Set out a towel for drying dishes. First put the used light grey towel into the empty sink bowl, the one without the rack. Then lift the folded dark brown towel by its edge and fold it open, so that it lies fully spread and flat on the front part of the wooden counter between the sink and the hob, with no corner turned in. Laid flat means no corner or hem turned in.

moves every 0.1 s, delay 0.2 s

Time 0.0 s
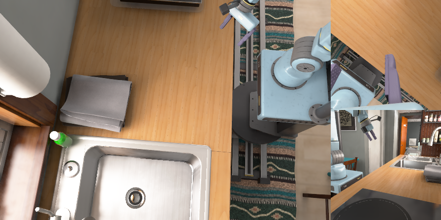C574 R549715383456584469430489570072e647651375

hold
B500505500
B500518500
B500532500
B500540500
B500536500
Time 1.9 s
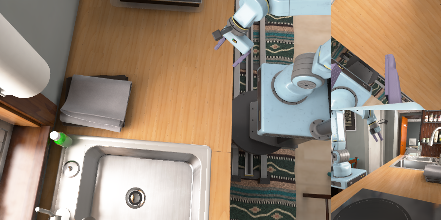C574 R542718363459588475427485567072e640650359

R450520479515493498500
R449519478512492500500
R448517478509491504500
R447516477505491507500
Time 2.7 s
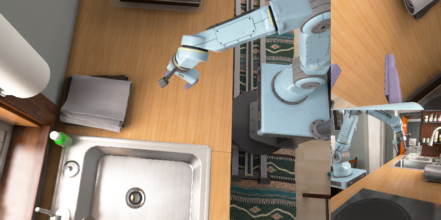C574 R500734346461592497415466541072e595660361

R456523482509494508500
R459523484510494507500
R464521486509495506500
R470517489508496506500
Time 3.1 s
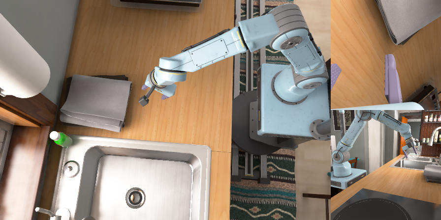C574 R479744337451587503416452527072e578670354

R479511492506497504500
R488506495503498503500
R495503499
hold
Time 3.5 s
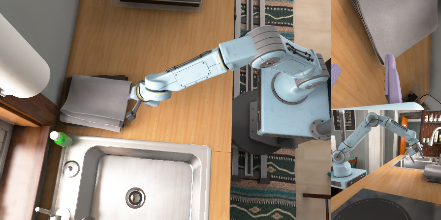C574 R466752332445583509419444515072e568680346

hold
hold
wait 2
R499499501
hold
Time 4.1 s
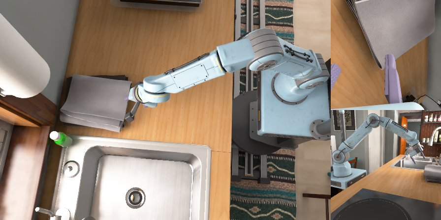C574 R465753332443582509419442514072e567681345

hold
hold
R499503500
R496507501
R491513501
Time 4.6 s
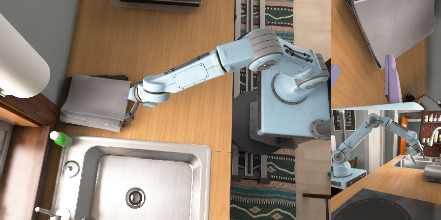C574 R464752332443582509419442514072e567681345

R488519502
R484524502e482520501
R482527502e480523501
R482527502e481523500
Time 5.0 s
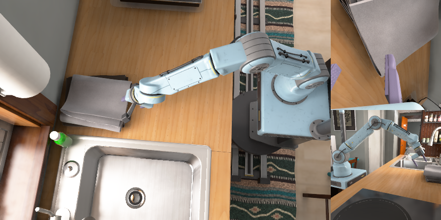C574 R460759333443582509419443514072e563685345

R485524501e484521499
R488520501e487519499
R490517501e490516500
R494511501
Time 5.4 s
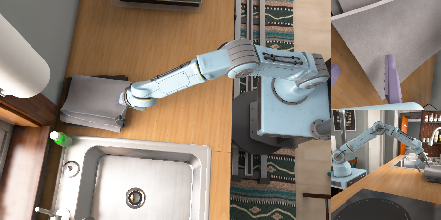C574 R453770333443582509419443514072e555694345

R497506501
hold
hold
R499501500501500500486
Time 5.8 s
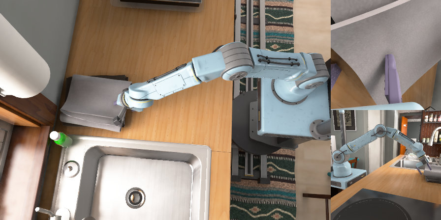C574 R450774334443582509419442514072e552699345

hold
R500501500
hold
hold
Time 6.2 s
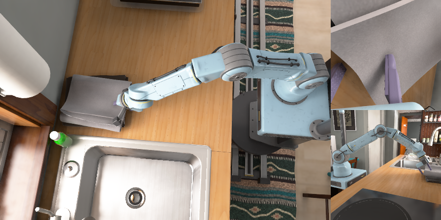C574 R450775334443582510419442514058e552700344

R500501500500500500485
hold
R501500500
hold
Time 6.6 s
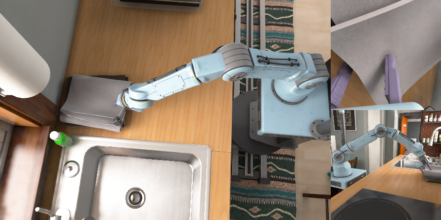C574 R450775334443582510420442514046e552700344

hold
R500501500500500500486
hold
R500500500
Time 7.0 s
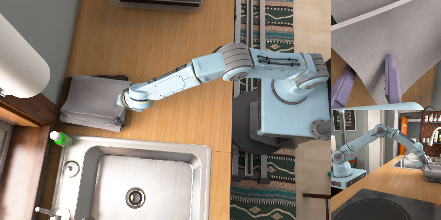C574 R451774334443582510420442514041e552699344

hold
R500501500500500500484
hold
hold
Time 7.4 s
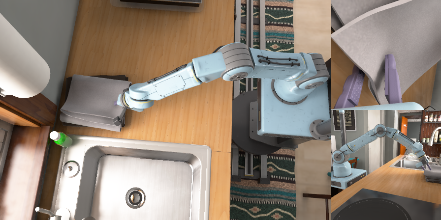C574 R451774334443582510420442514028e553699344

R500501500
R500501500500500500482
hold
R500501500
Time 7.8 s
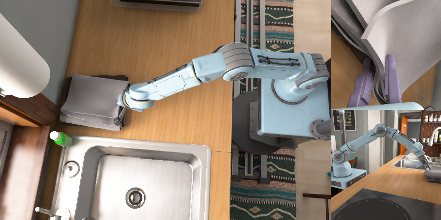C574 R451774334443582510419442514017e553699344

R500500500
hold
hold
hold
hold
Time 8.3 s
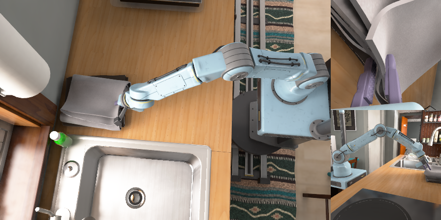C574 R451774334444582510419443514014e553699344

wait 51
R501497500
R503491500
R506482499
R509473499
R511466498
R513461496
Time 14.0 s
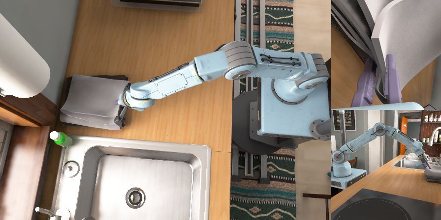C574 R453770334444582510419443514014e555696345

R515458491
R517456486
R519455480e522478496
R520454475e522479494
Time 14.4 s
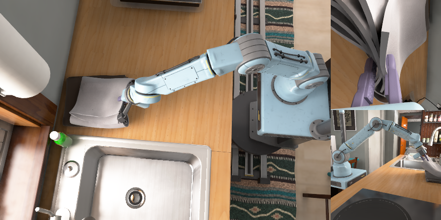C574 R458754332444582510419443514014e562686345

R521452470e522481490
R522454465499499500500
R521463461499497500500
R519471457499494501500
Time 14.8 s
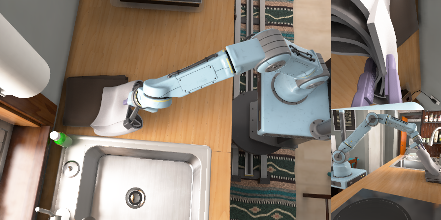C574 R467734321444582510419443514014e572677342

R517480451499490501500
R515488446499488501500
R513497441498485501500
R513503437498483501500
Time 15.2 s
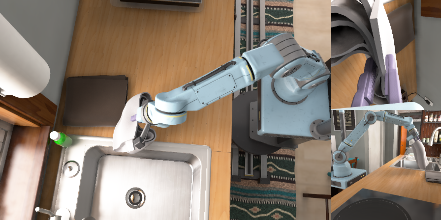C574 R476720301443582503418443507014e578673336

R512506438498483501500
R511509440498483501500
R508516447498485501500
R505523456498488501500
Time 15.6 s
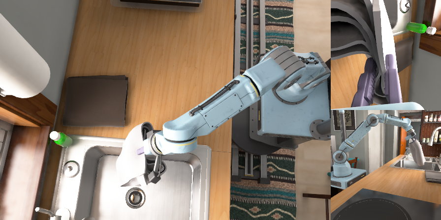C574 R481721275444582488419443490014e577677328

R501532465499490500500
R496538474500493500500e485522489
R492546482500496501500e484523491
R490552489
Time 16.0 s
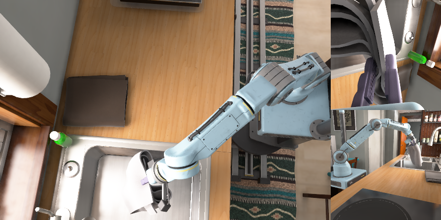C574 R484731254447581475422442477014e573685320

R491555492
R492554494500499500500
R495552496
R499549497501499499500
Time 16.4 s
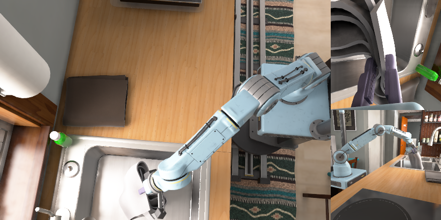C574 R480753248448581474423442475014e566696315

R503546497502499499500
R505544499502500499500
R508543500502500498500
R511540501502500497500
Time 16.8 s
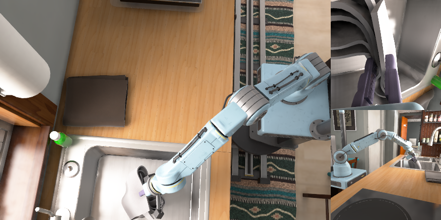C574 R479775246449582474422443474014e562706311

R513539502502500497500
R514538503502499497500e498512494
R513535502502499497500e498512495
R511529501502500498500e499511494
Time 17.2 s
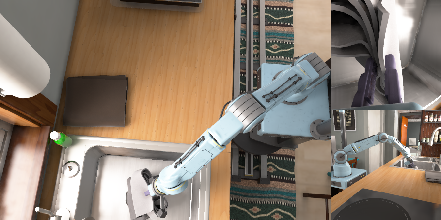C574 R483794247451584476420446473013e562712307

R508521501502500498500
R505513501
R503507501
hold
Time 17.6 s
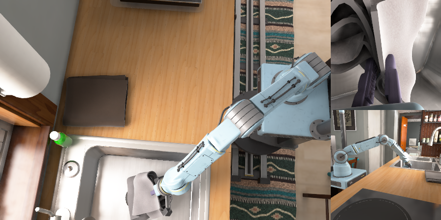C574 R488806247454586478419449472013e561716304

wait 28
R500500500
hold
hold
hold
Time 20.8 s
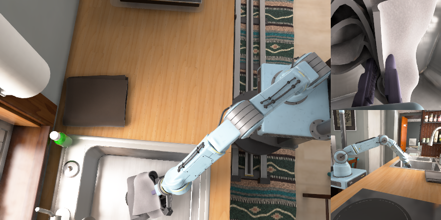C574 R488807248454586478418450472013e561717303

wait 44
R501501500500500499510
R501500500500500499504
R500499500501500499517
R500499500
R501499500500500500529
